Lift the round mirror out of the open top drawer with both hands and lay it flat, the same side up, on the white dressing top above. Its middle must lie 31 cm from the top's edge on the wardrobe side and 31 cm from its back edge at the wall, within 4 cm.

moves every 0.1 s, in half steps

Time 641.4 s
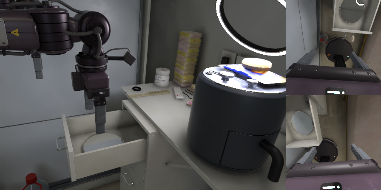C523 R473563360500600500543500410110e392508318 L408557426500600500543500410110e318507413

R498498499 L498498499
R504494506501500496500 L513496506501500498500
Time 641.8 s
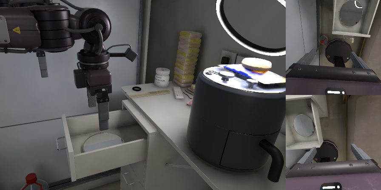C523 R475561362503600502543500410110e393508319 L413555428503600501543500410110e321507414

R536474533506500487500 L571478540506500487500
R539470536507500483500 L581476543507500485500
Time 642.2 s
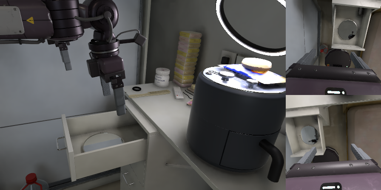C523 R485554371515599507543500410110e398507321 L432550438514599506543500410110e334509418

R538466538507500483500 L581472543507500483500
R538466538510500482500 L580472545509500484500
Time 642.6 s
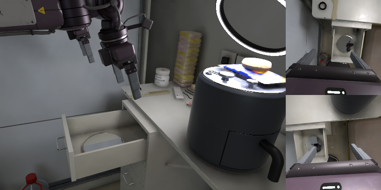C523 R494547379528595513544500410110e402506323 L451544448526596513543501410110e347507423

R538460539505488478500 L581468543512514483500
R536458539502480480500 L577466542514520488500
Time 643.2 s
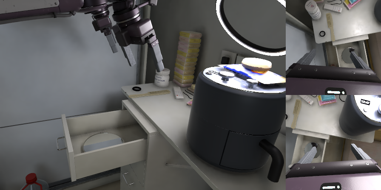C523 R504534391538591519566487426110e412502326 L473535461536592517516512402110e365501431

R507476517491480495500 L521480513508520502500
R501486509494488498500 L508488507506512502500
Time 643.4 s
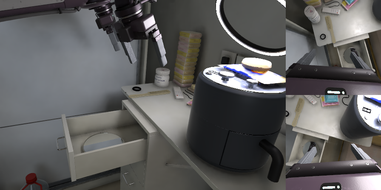C523 R505532393538591518571484431110e414501327 L476533462536592517510515402110e368499432

R497492501 L501494503
hold
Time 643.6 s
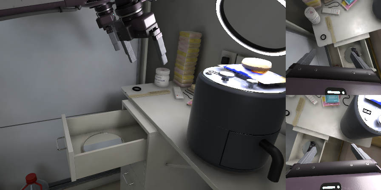C523 R505532393538591518571484432110e415501327 L476532462536592517509515402110e369499433

hold
hold
hold
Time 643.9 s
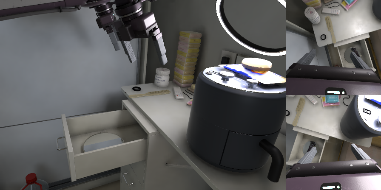C523 R505532393538591518571484432110e415501327 L476533462536592517509515402110e369499433

hold
R496498499 L496498499
hold
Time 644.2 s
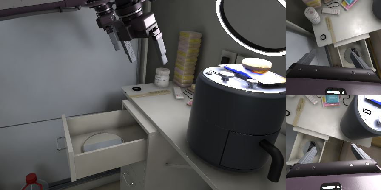C523 R505532393538591518571484432110e415501327 L476532462536592517509515402110e369499433

hold
hold
hold
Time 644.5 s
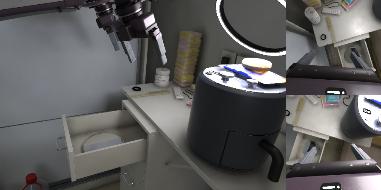C523 R505532393538591518571484432110e415501327 L476532462536592517509515402110e369499433

Le506494513
Le507490523
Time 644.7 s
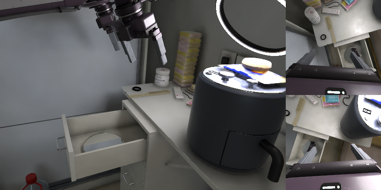C523 R505532393538591518571484432110e415501327 L476533462536592518509516402110e369498434

Le510486526
Le512484529
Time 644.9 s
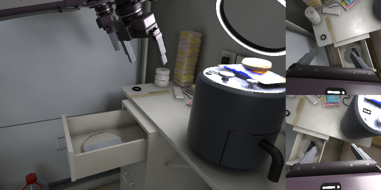C523 R505532393538591518571484432110e415501327 L476533462536592518509516402110e369497436

Le514482530
Le515478532
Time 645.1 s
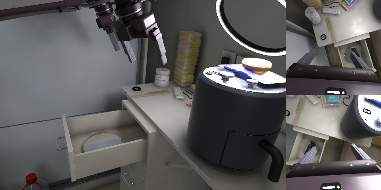C523 R505532393538591518571484432110e415501327 L476533462536592518509516402110e370496440

Le516474537
Le515472538
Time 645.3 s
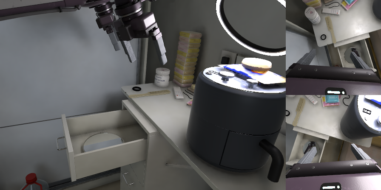C523 R505532393538591518571484432110e415501327 L476533462536592518509516402110e371494443

L498496499e516470541
Le516464543
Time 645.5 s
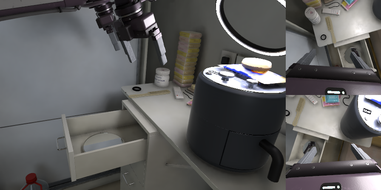C523 R505532393538591518571484432110e415501327 L476532462536592518509516402110e372491448

Le515460545
Le515458545
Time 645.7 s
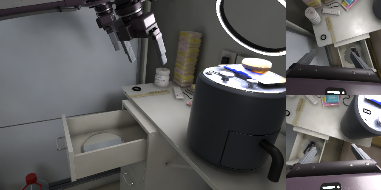C523 R505532393538591518571484432110e415501327 L476532462536592518509516402110e373487453

Le515456545
Le514452542
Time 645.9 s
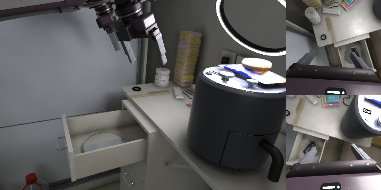C523 R505532393538591518571484432110e415501327 L476533462536592518509516402110e374482458

Le513450538
Le514448534
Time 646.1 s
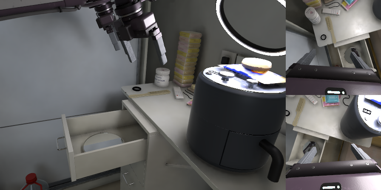C523 R505532393538591518571484432110e415501327 L476532462536592518509515402110e375477462

L497498497500502500500e515446532
Le516446528
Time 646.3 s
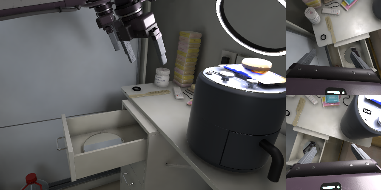C523 R505532393538591518571484432110e415501327 L476533462536592518508516402110e376471466

Le518446523
L499496497e517444518
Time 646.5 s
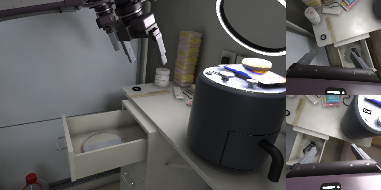C523 R505532393538591518571484432110e415501327 L476533462536592518508516402110e377465469

Le519444512
Le518450508
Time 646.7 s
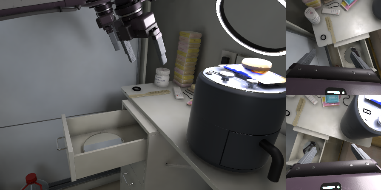C523 R505532393538591518571484432110e415501327 L476532462536592518508516402110e379459471

L496498499
hold
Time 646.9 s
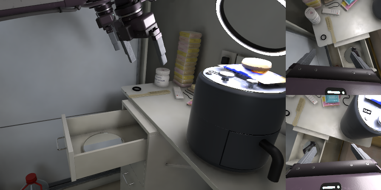C523 R505532393538591518571484432110e415501327 L475532462536592517508515402110e380456472

hold
hold
hold
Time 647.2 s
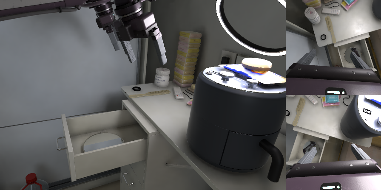C523 R505532393538591518571484432110e415501327 L475532462536592517508515402110e380456472

Re517492493
Re527488488
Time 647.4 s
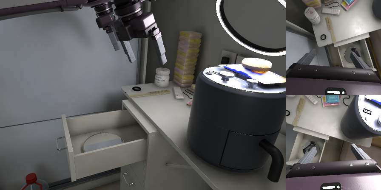C523 R505532393538591518571484432110e416501326 L475532462536592517508515402110e380456472

Re529488488
Re530486491
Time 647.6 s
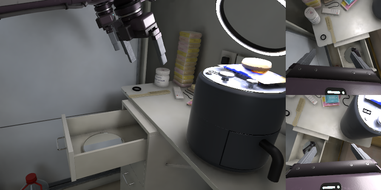C523 R505532393538591518571484431110e418500325 L476533462536592517508515402110e380456472

R499498497e532484491
Re537480491
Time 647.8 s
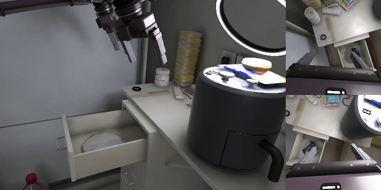C523 R505532393538591518571484431110e421498323 L476533462536592517508515402110e380456472

Re539478489
Re542474486
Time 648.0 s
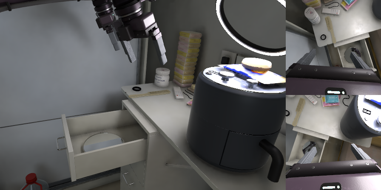C523 R505532393538591518571484431110e425496322 L476533462536592517508515402110e380456472

Re545470485
Re545466483
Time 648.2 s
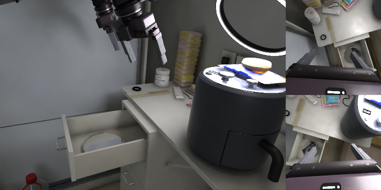C523 R505532393538591518571484431110e429493320 L476532462536592517508515402110e380456472

R498498499500500500500e548462482
Re548456480
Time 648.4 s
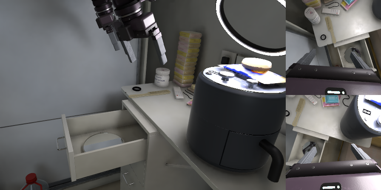C523 R505532393539590518571483432110e434490317 L476533462536592517508515402110e380456472

R497498497e548452480
Re546450481
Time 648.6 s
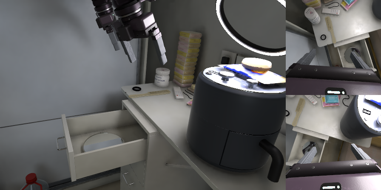C523 R505532393539590518571483432110e439485314 L476533462536592517508515402110e380456472

Re543448484
Re542446488
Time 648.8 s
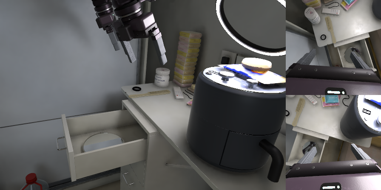C523 R505532393539590518571483431110e444479312 L476532462536592517508515402110e380456472

Re538444491
Re535442495
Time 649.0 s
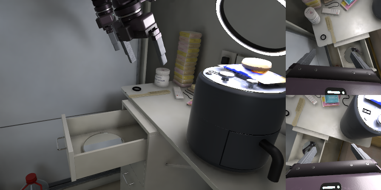C523 R505532393539590518571483431110e448473310 L476532462536592517508515402110e380456472

Re532440498
Re528442503
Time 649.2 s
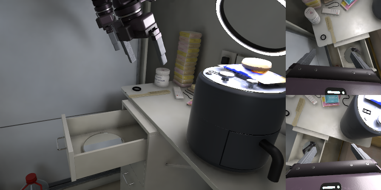C523 R505532393539590518571484431110e452467309 L476532462536592517508515402110e380456472

Re525442506
Re518452508
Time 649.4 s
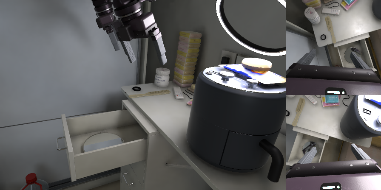C523 R505532393539590518571484431110e454460309 L476532462536592517508515402110e380456472

hold
hold
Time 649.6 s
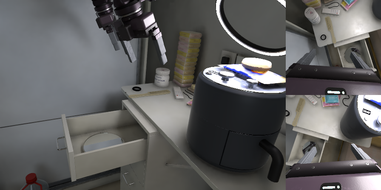C523 R505532393538591518571484431110e455457309 L476532462536592517508515402110e380456472

hold
hold
R489500501497490503500 L494498494501508504500
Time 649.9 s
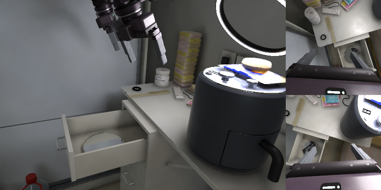C523 R505532393538591518571484432110e455457309 L476532462536592517508515402110e380456472

R482502503492482504500 L487500487501518509500
R475502505488476505500 L482502484503524511500
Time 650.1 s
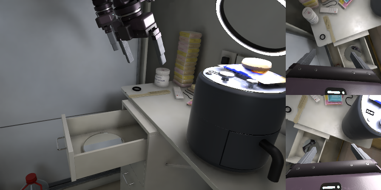C523 R503532394536592518576483437110e456457310 L475533461534593516501516401110e380455472

R469504505486470506500 L479504481504530514500
R468504507485468508500 L477504480503532516500
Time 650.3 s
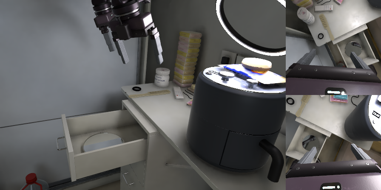C523 R500533394531593517583482447110e456456312 L473533459530594513489517402110e381455472

R469502505485468508500e505486531 L477502480503532516500
R469502505485468508500e505482531 L477502480503532516500
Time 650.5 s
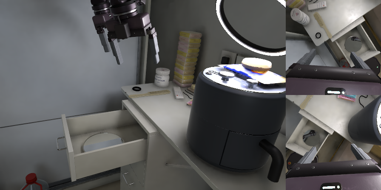C523 R497533395526595515589482459110e456455314 L470534457526596511476517405110e382454471

R469504505485468508500e502490534 L477504480503532516500
R470504503485468508500 L477502480504530514500
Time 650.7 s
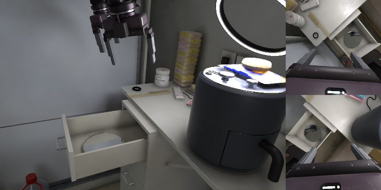C523 R494534396522597513594482472110e457453317 L468534455521597509463517409110e383453470

R469504505486468506500 L477502480504532514500
R469502505486468506500 L478502478503532516500
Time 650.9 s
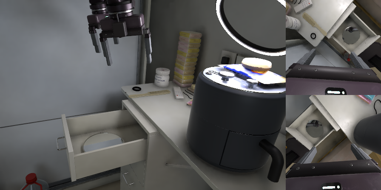C523 R491534396518598510597484485110e457453320 L466535453517598508451516414110e384452469

R468504502485468508500e500482540 L478502478503532516500e525482481
R470504503485468508500e500470544 L477502480503532516500e527472481
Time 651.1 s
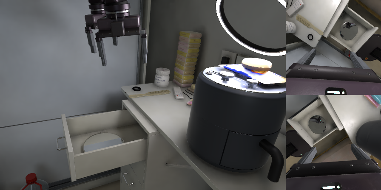C523 R487535397514599506599486498110e457451324 L464535450512599507440513421110e387450468

R472502503485470508500e499468548 L477502480503532516500e528472478
R470502503485470508500e495472547 L476502482504530514500e526476479
